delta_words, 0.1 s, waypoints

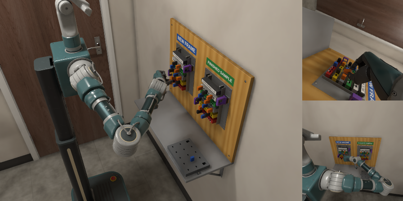R 69 803 1194, 70 34 62, -68 8 73, 0, tips 16 35 124, 17 55 126, 6 45 62, -10 42 56, -22 41 51. Base. Camera 1974, -2 62 79, 100 3 0

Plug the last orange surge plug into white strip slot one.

R left 17 up 25 away 42 tipaway 6 cw 1 tipright 6t503517494i501483493m500500500r501500500l501499501 B500500500
